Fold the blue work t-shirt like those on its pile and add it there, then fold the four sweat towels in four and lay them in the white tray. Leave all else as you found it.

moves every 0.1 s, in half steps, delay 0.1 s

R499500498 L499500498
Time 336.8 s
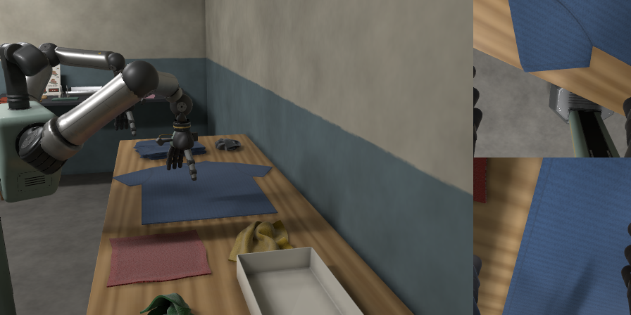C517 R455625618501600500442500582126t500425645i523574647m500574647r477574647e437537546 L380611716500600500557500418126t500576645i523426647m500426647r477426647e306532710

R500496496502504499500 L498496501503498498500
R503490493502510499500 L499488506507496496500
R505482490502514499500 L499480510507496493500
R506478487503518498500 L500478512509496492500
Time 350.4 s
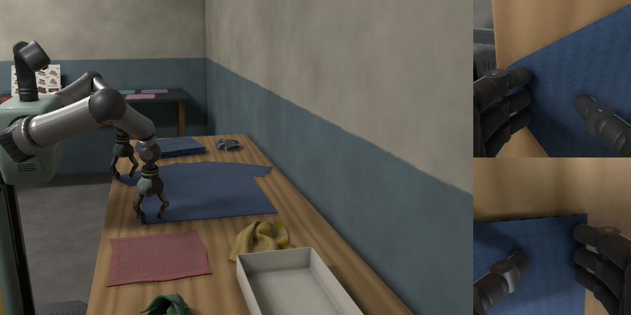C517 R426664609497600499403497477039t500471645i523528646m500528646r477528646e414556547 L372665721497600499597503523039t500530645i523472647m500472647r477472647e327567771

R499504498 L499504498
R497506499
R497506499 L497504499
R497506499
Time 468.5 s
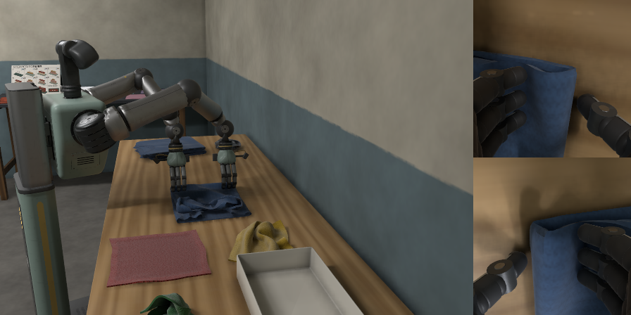C517 R491663688505598479522478405045t500468645i523531646m500531646r477530646e457561642 L439663678505598479478522595045t500532645i523469646m500469646r477469647e393561746

Lt500502501
Lt500503501
hold
Rt500500501i500499500m500499500r500499500 Lt500500501i500501500m500501500r500502500
R500506496t500502500r500500501 L499506498t500498500
R500506496497502502500t500506499i500497500m500497500r500498500 L498506497497502499500t500494499i500503500m500503500r500503500
R500506493t500512497i500494499m500494499r500494499 L500504496t500488497i500506499m500506499r500506499
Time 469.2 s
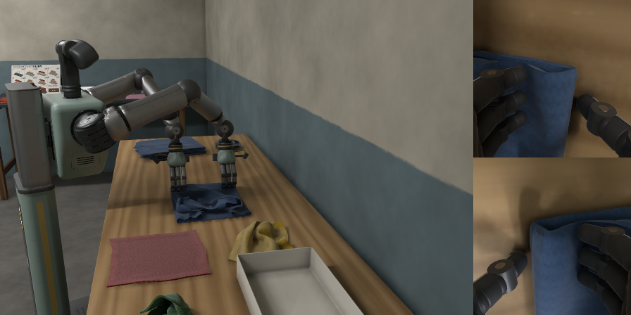C517 R491663688505598479522478405044t500468645i523531646m500530646r477530646e457561642 L439663678505598479478522595044t500531645i523470646m500469646r477470647e393561746

R500504493t500514497i500493499m500493499r500493499 L500504496t500486497i500508499m500507499r500507499
R500502493t500515495i500491498m500491498r500491498 L500502496t500484495i500510498m500510498r500510498
Rt500514495i500490498m500490498r500491498 L500500496t500487496i500509498m500509498r500509498
R498502497499500498500t500509498i500492499 L500502496t500493498i500506499m500506499
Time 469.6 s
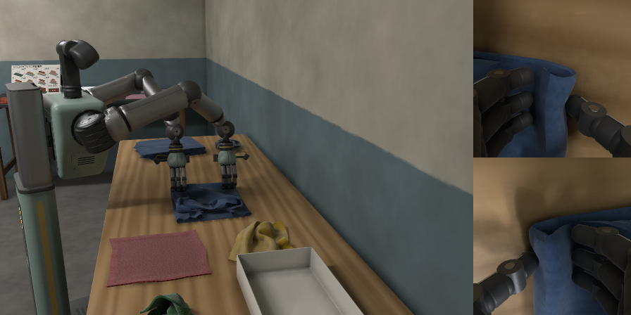C517 R491663687504597477521477405025t500481642i523525645m500524645r477524645e457562643 L439664677505597478479523595024t500519642i523477646m500476646r477477646e393562746

R500504496496500498500t500504500m500495500r500496500 L500504496497500499500t500499501i500503500m500503500r500503500
R500504496494500499500t500499502i500498501r500498501 L498504497494500499500t500503503i500501501m500501501r500501501
R499504498t500498502m500498501 L498504497494500499500t500503503
R498504497496498500500t500497503i500500501m500499501 L500504496494500499500t500503502m500500501r500500501
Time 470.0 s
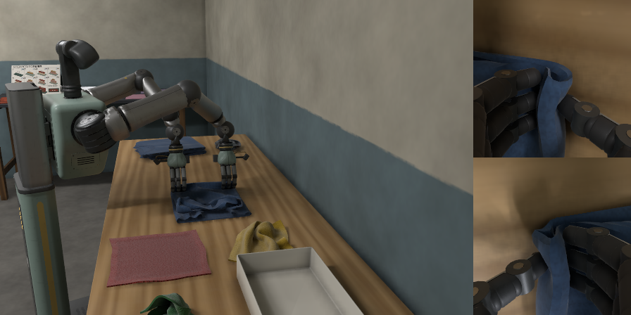C517 R491664686505597475521474406013t500488640i523518645m500518645r477518645e456562644 L439664676505597476479525595015t500514642i523481645m500481645r477482645e393563747

R498506494494498499500t500498502i500499500 Lt500501501m500501501
R500506496494500499500 L500504496497500499500t500499500i500501500r500501500
R500504496t500501500i500499500m500498500r500499500 L500504496494500499500i500502500m500501500
R500504496497500499500t500505499i500497500m500497499r500497500 L500504496494500499500t500494498i500504499m500503499r500504499
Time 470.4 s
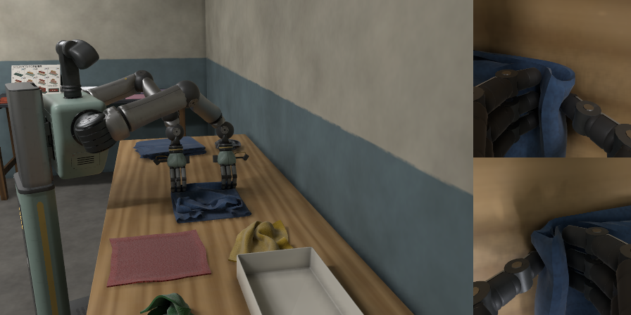C517 R491664686506596471521471407015t500485643i523518645m500517646r477517645e455563647 L440664676506596473479528594016t500516643i523482646m500482646r477482646e392564748

R500504496494500499500t500507498i500496500m500495499r500496500 L498504494496500498500t500491497i500506499m500505498r500505499
R500504496494500499500t500512495i500493499m500493498r500493499 L498504494496500498500t500487495i500508498m500508498r500508498
R498504494t500512495i500493498m500492498r500493498 L500504496496500500500t500488495i500507498m500508498r500507498
R498504494497500499500t500512495i500493498m500492498r500493498 Lt500489495i500507498m500508498r500507498
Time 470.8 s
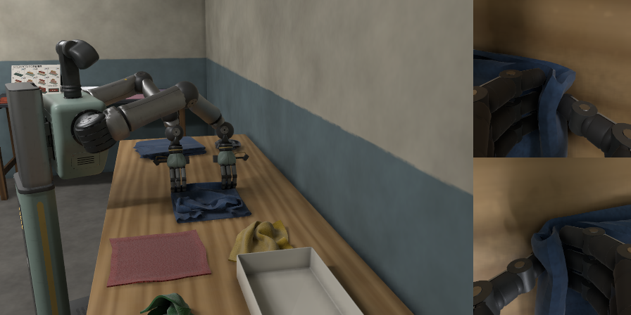C517 R491664685507595468521468408009t500488642i523515645m500515645r477514645e453564649 L440665675507595469479532593009t500511642i523486645m500485645r477486645e391565750

Rm500492498 Lt500490496
R499506498t500511495i500494499m500492498r500494498 Lt500490496
L497506499i500506499m500508498r500506499
Lt500489496
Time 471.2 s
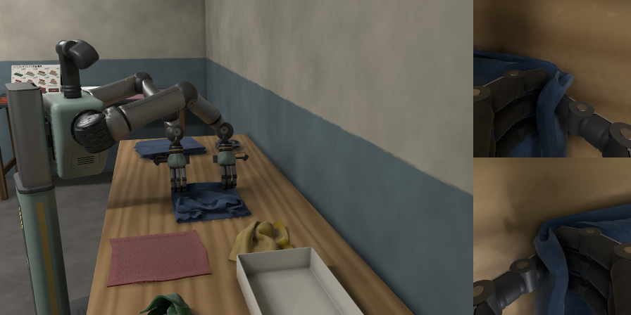C517 R491664685507594467521466408006t500490642i523512644m500514646r477512645e453564649 L440665675507594468479533592006t500509642i523488645m500485645r477488645e391566751

Rt500512495m500491497 Lt500489495i500506498
Ri500494498 L499506498t500488495i500507498m500509498r500507498
hold
Rr500494498
L497506499m500509497r500507498
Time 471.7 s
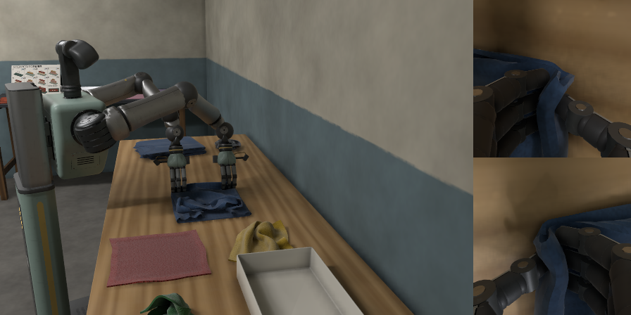C517 R491664685507594467521466408006t500490642i523512645m500514646r477511645e453564650 L440665674507594468479533592006t500510642i523489645m500486646r477488645e391566751

R499508498 Lt500487494
hold
Li500507498m500510497
hold
Lr500508497
Li500507497
R498506497
R498500497503500501500 L499500498
R500492496504500502500 L498492497503500501500
R501482494504500502500 L498482494506500501500
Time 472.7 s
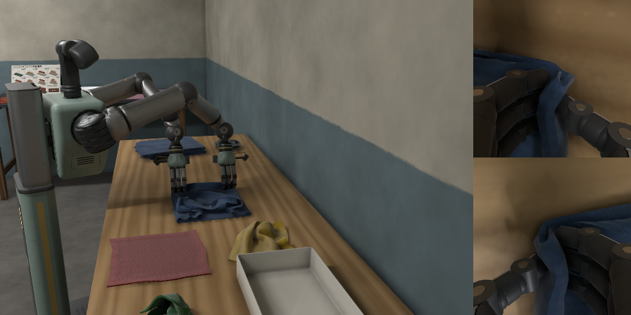C517 R491664684507594468521467408006t500490642i523512645m500514646r477511645e453563649 L440664674507594468479533592006t500510643i523489645m500486646r477489645e391566751

R501470494506500501500 L498470494507500500500
R500458493508500502500i500494498 L500460493507500500500r500506498
R501452490510500501500m500490497 L499454491508500502500
R501450490510500501500 L501450490508500502500t500487494
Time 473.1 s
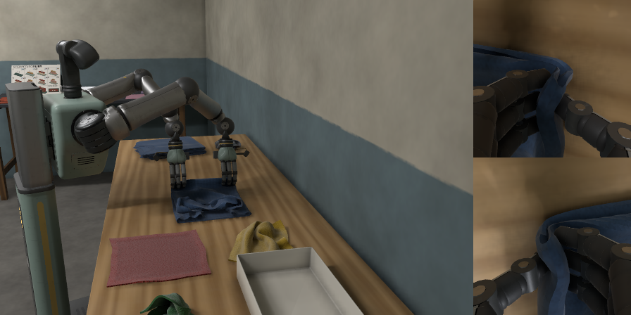C517 R492658683506596472521471407006t500491642i523511645m500514646r477510644e455558644 L440658674507596472479529593005t500509642i523490645m500486646r477490645e391561748

R501450487509500503500t500512494 L500450488509500503500i500506498
R501450487509500503500r500494499 L501450487509500503500e502458466
R500452486508500502500 L502450484508500502500e500458467
R499450487508500502500r500494498 L500450486508500502500i500506498e498460468
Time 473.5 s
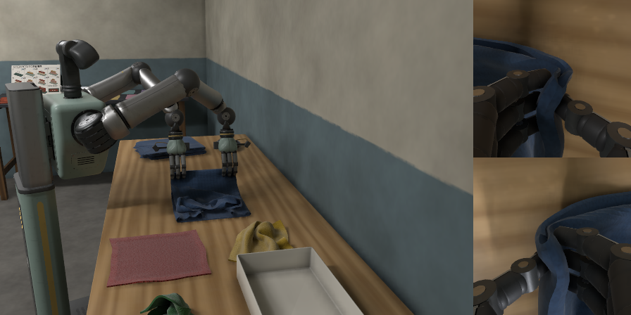C517 R492647681505598479522478405006t500491642i523510645m500514646r477510645e456550634 L440647671505597478478522595005t500509643i523490645m500486646r477490645e391553742

R500450488508500502500t500513494 L499450487508500502500r500507498
R500452488508500502500 L499450487508500502500
R500452488508500502500 L500452488508500502500i500506498m500511497
R498450489508500502500 L498450489508500502500t500486493
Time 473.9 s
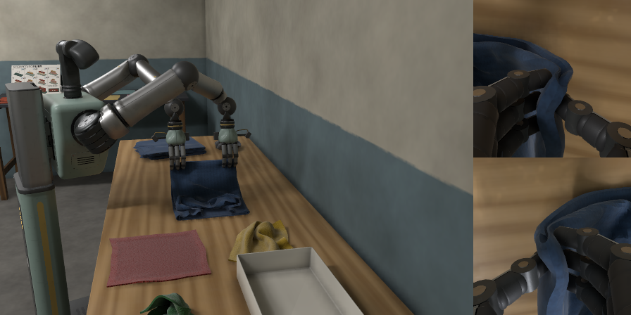C517 R492636679504599485522484404006t500490642i523510645m500514646r477509645e456543626 L440636669503599484478516596006t500509643i523491645m500486646r477491645e391544735

R499450491508500502500m500490497 L498450489511500502500m500511496
R497450492509502503500i500494499 L497450492511500502500
R497450492509502503500 L497450492508502502500
R497450492508500502500i500494498r500494498 L497450492508500502500
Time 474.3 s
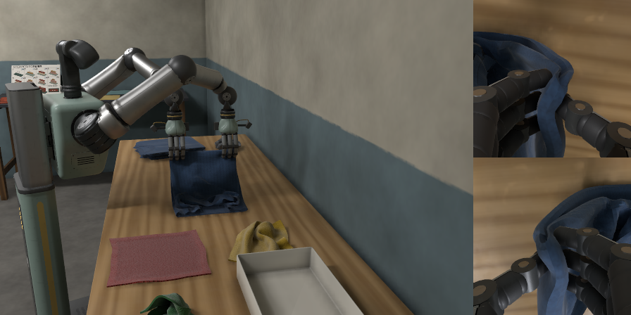C517 R492625677502600492522492403006t500490643i523510645m500514646r477509645e455538618 L440625667502600492478509597005t500510643i523491645m500487646r477491645e389537728

R496450493508500502500m500489497 L498450494508500502500
R498456494507500503500 L497456495508500502500e485468462
R498464494506500501500t500514493i500494498m500489496 L497464495508500502500
R498474497504500500500 L498474497
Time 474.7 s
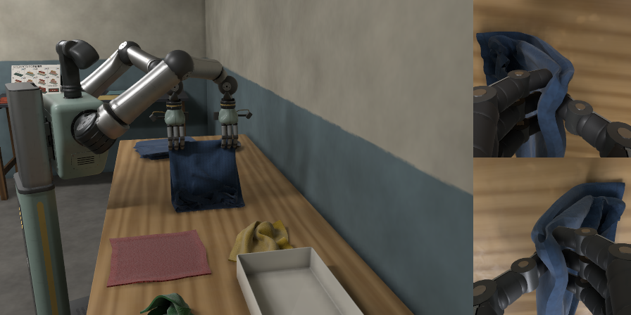C517 R492615675500600498522498403005t500490643i523509645m500513647r477509645e453534613 L440615665500600497478503598005t500510643i523491645m500487646r477491645e386530720

R496480498503500501500 L496480498503500501500
R497488499
L497498499
R498500501 L498500501
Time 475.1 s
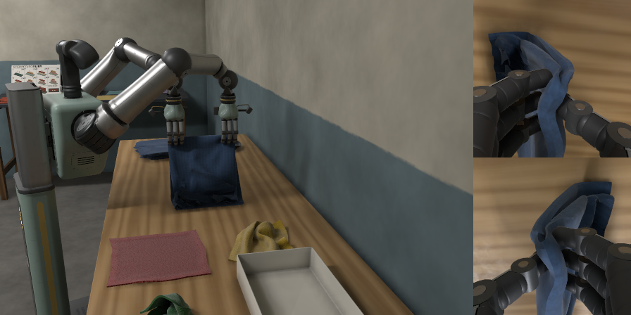C517 R492610675500600500522500402005t500490643i523509645m500513647r477509645e452532611 L440610665500600500478500598005t500510643i523491645m500487646r477491645e385527716

hold
hold
hold
hold
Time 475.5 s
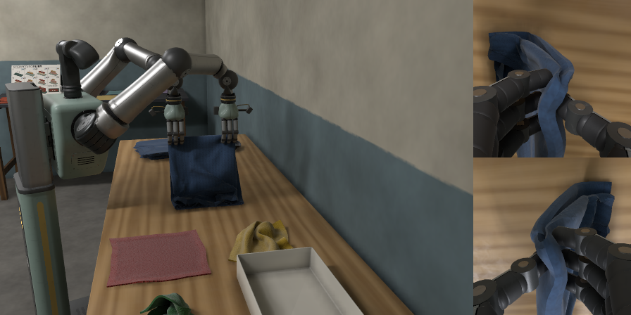C517 R492610675500600500522500403005t500490643i523509645m500513647r477509645e452532611 L440610665500600500478500598005t500510643i523491645m500487646r477491645e385527716

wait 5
R497498499 L496498500
R497490499e498490501 L496492500e498490501
R497480499e498478501 L497480499i500506498e499478498
R497468499e500468500 L497468499e502468499
R497460499e500460500 L497460499e500462500
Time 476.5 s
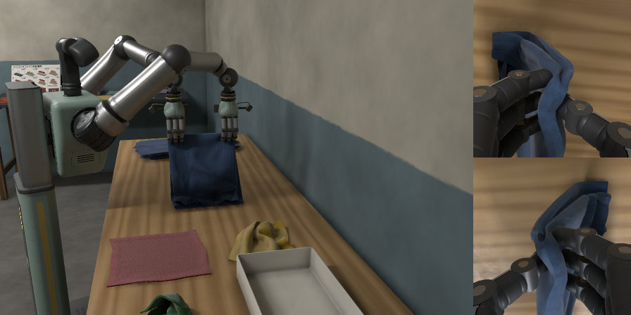C517 R492607675500600500522500403005t500490643i523509645m500513647r477509645e452530611 L440607665500600500478500598005t500510643i523491645m500487646r477491645e385525716

R498450501e497456502 L498452501e499456498
R498448501e498456504 L498448501e496454498
R497450499e498456501 L497450499e498454497
R497456499e500458500 L497458499e500458500
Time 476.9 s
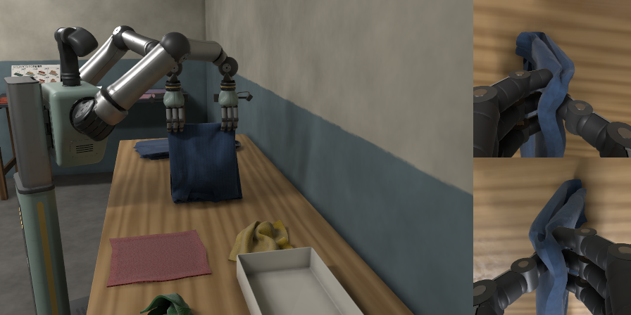C517 R492597675500600500522500403005t500490643i523509645m500513647r477509645e451520612 L440596665500600500478500598005t500510643i523491645m500487646r477491645e384515716

R497458499e500458500 L497460499e502460499
R498458501e500458500 L497458499e500460500
R498456501e500458500 L497456499e500458500
R497456499e501458502 L497458499e500458500
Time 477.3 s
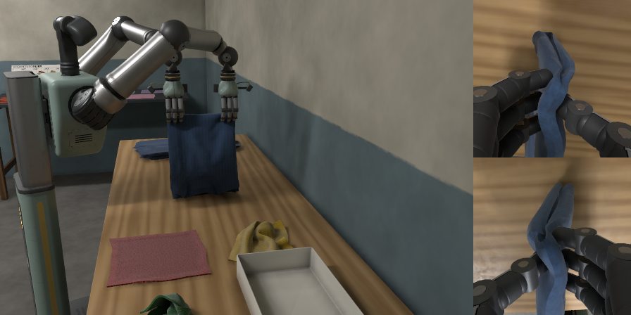C517 R492587675500600500522500403005t500490643i523509645m500513647r477509645e451511611 L440587665500600500478500598005t500510643i523491645m500487646r477491645e384506716

R497458499e500458500 L497458499e500458500
R497458499e500458500 L497458499e500458500
R497458499e500460500 L497460499e500460500
R497460499e501462502 L496462500e501462502
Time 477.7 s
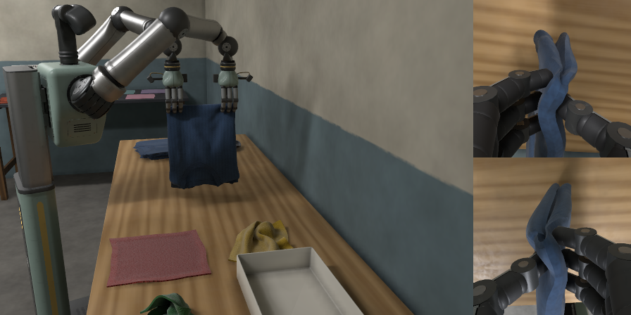C517 R492578675500600500522500402005t500490643i523509645m500513647r477509645e451501611 L440578665500600500478500598005t500510643i523491645m500487646r477491645e384497716

R497460499e501462502 L496460500e501462502
R498460501e501460502 L497460499e500460500
R498458501e500460500 L497458499e499458498
R497460499e500460500 L497460499e500460500
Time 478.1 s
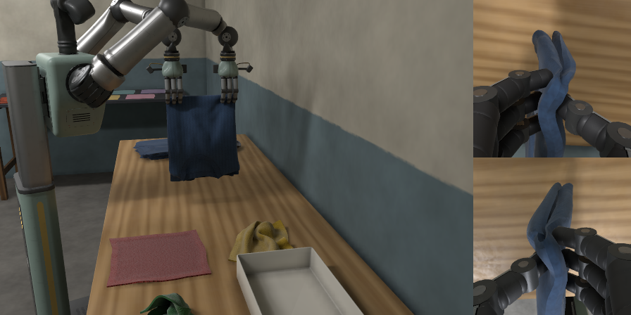C517 R492569675500600500522500403005t500490643i523509645m500513647r477509645e451492611 L440569665500600500478500598005t500510643i523491645m500487646r477491645e384488716

R497466499e503462498 L497466499e504464502
R497478499e506472498 L497478499e507472503
R497490499
R497498499
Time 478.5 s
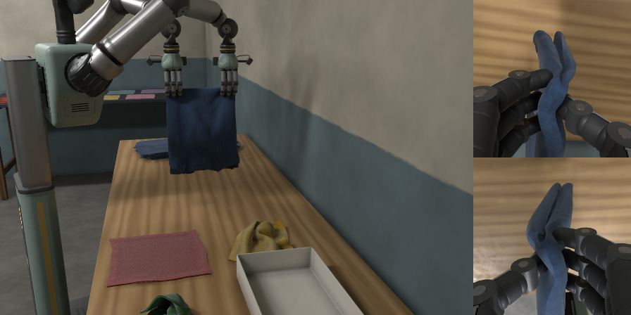C517 R492563675500600500522500403005t500490643i523509645m500513647r477509645e452484611 L440563665500600500478500598005t500510643i523491645m500487646r477491645e385480716

hold
hold
hold
L496498500
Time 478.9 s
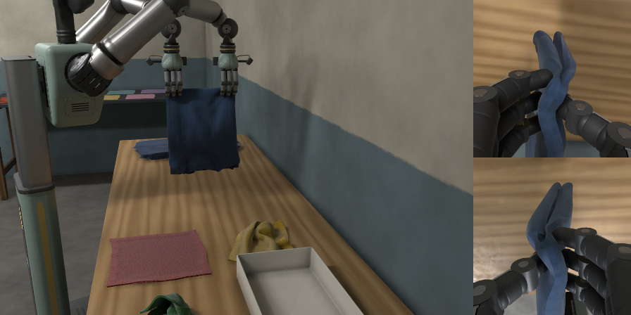C517 R492563675500600500522500403005t500490643i523509645m500513647r477509645e452484611 L440563665500600500478500598005t500510643i523491645m500487646r477491645e385480716

hold
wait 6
R496498498500502500500 L497498502502502499500
R497498495502506499500 L495498503501504497500
R496498493502508499500 L493498507499508498500
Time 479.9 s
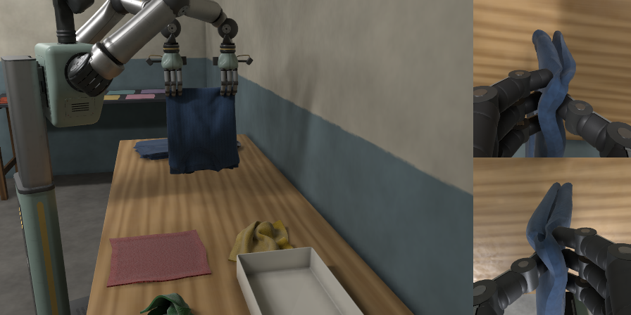C517 R492563675500600500521500402005t500490643i523509645m500513647r477509645e452484611 L440563665500600501479499598005t500510643i523491645m500487646r477491645e385479716

R494498494500510500500 L490498511500510500500
R491496494500514500500 L488498518500512500500
R488496493500516500500 L485498521500516500500
R483496492500520500500e495492492 L481498526500520500500
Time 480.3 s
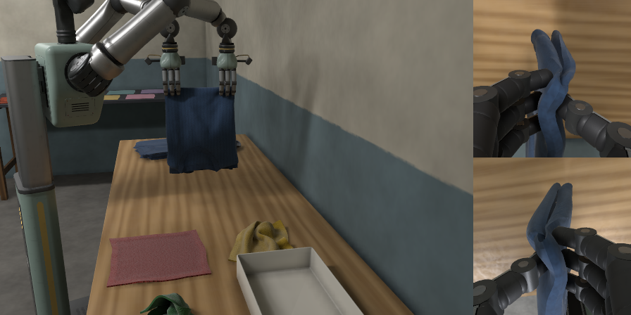C517 R491563673500600501512501401005t500490643i523509645m500513647r477509645e453484609 L438563668501600500488500599005t500510643i523491645m500487646r477491645e383479719

R480498491497522499500e488486493 L476498530498522501500
R476496492497522499500e492488491 L474498534498522501500
R472496494498522501500 L475498535498522501500
R471498495498522501500 L474498534498522501500
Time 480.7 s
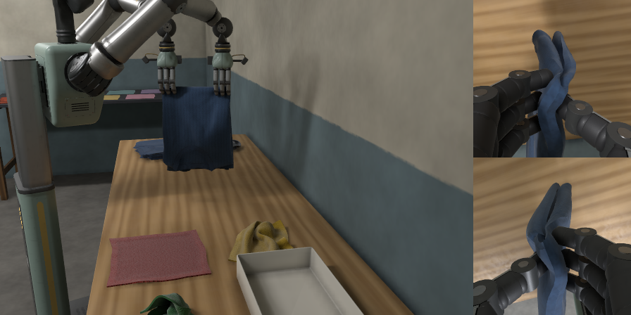C517 R487562671500600499496499400005t500490643i523509645m500513647r477509645e451482606 L434562675500600499504501600005t500510643i523492645m500487646r477491645e379477726

R469498496498522501500e493492493 L472498535498522501500
R466496498497522499500e485484495 L470498538498522501500
R461496499497524499500e488488496 L468496540498522501500
R460496500498524501500 L468496540497522499500
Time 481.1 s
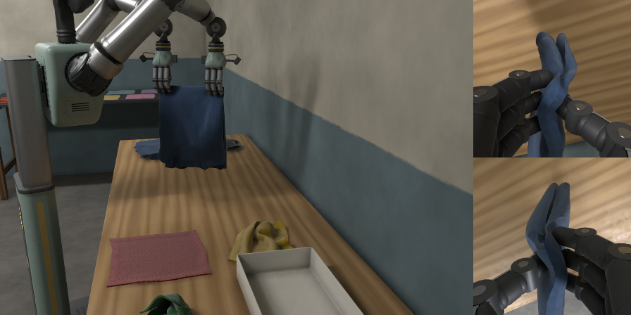C517 R480562671500600498479498402005t500490643i523509645m500513647r477509645e450480604 L428562683499600498521502598005t500509643i523492645m500487646r477491645e373477734

R458498501497522502500 L470498538497522499500m500511496
R456498502497522502500e492490503 L470498538498522501500
R454498503497522502500e485484503 L468498540499522503500
R452496503497522502500e488488503 L467498541497522502500
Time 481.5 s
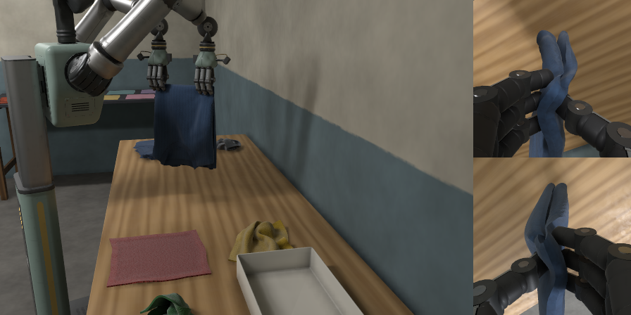C517 R471562671498600496462496408005t500490643i523509645m500513647r477509645e448479603 L422561692499600496537504593005t500509643i523492645m500487646r477491645e365476742

R450496504497522502500 L467498541497522502500
R448498508497522502500 L468498542497524502500e460498526
R448498508497522502500e491492508 L467498541497522502500e460498523
R445498507495524503500e482486509 L465498542498522504500e460502523
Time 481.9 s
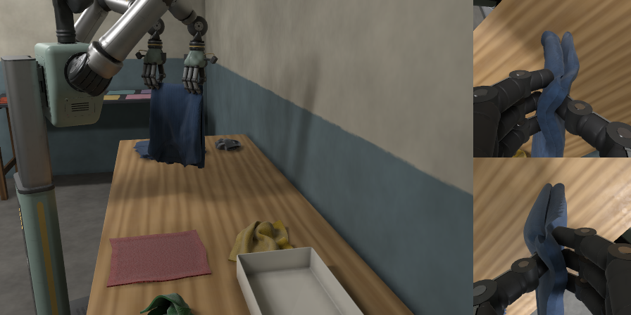C517 R460561673496600494448493415005t500490643i523509645m500513647r477509645e447477604 L416561701496600494553507584005t500509643i523492645m500487646r477492645e357476749

R442496509495524503500 L465498542498522504500e462502522
R440496510495522503500 L465498542497522502500e463502519
R440498510496522505500 L467498541495522503500t500486493e463502519
R439498513496522505500 L465500542496522505500
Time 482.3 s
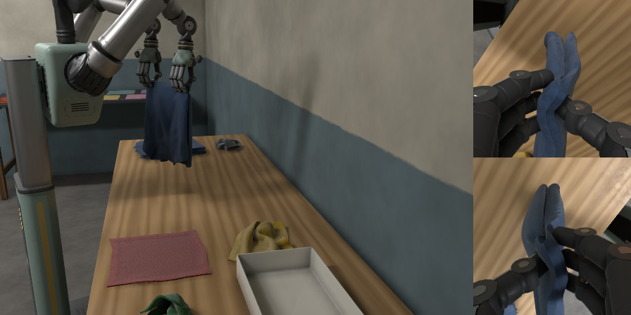C517 R448561675493599492434489426005t500490643i523509645m500513647r477509645e444475606 L409560711493599492566511574004t500509643i523492645m500487646r477492645e348477754

R438498514496522505500 L466498543498522504500r500506497
R435498514496522505500 L465498542498522504500
R434498516496522505500 L464498540497522507500
R440498515496520505500 L469498537497520507500
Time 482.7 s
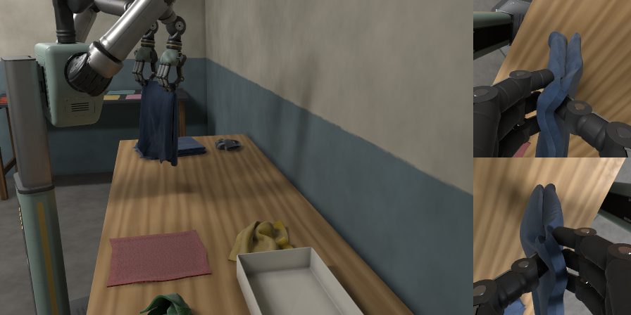C517 R434560679488599490423485438005t500490643i523509645m500513647r477509645e445476609 L401560720488599490577515562004t500509643i523492645m500487646r477492645e340478757

R447498513497518507500 L473498532498518504500
R454498510499516506500 L477498527499516503500
R462498508498512504500 L480498520499512503500i500505498
R471498507499508503500 L484500513499508503500e490494495
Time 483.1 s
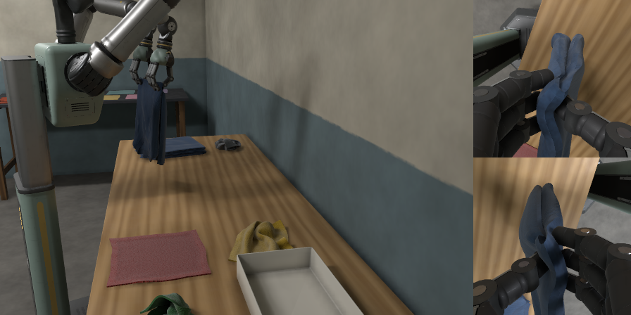C517 R423560682483598490416481449005t500490643i523509645m500513647r477509645e446478613 L396560727484598490584519551004t500509643i523492645m500487646r477492645e336478758

R479500504499506503500 L488500510499506503500
R488500500 L493498504r500506498
hold
R499500498
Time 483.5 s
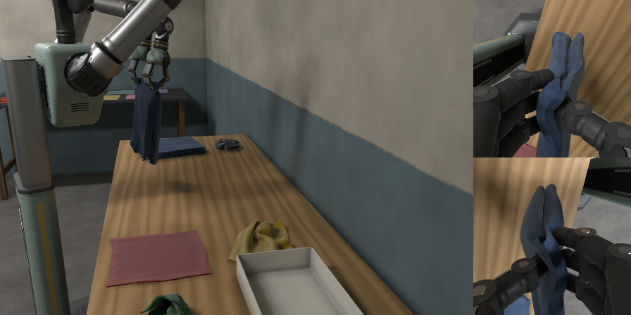C517 R420560683482598490415479452005t500491643i523509645m500513647r477509645e447479615 L394560729482598490586520547004t500509643i523492645m500487646r477492645e334477758

Lt500486493
L497500499
hold
hold
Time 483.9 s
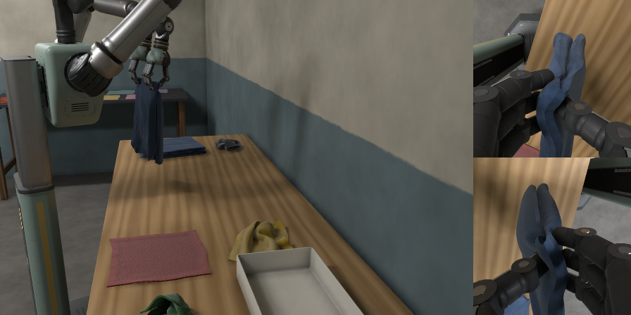C517 R420560683482598490415479452005t500491643i523509645m500513647r477509645e447479615 L394560729482598490586520548004t500509643i523492645m500487646r477492645e334477758

L499500498
B500501500
B502506500
B504514499
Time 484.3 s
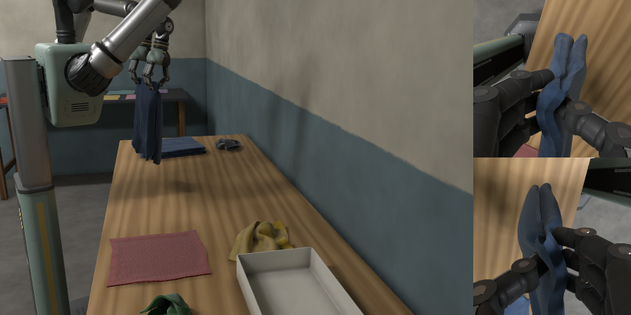C517 R420560683482598490415479452005t500491643i523509645m500513647r477509645e447479615 L394560729482598490586520548004t500509643i523492645m500487646r477492645e334477758

B507523498
B509530498
B512537497
B513543497
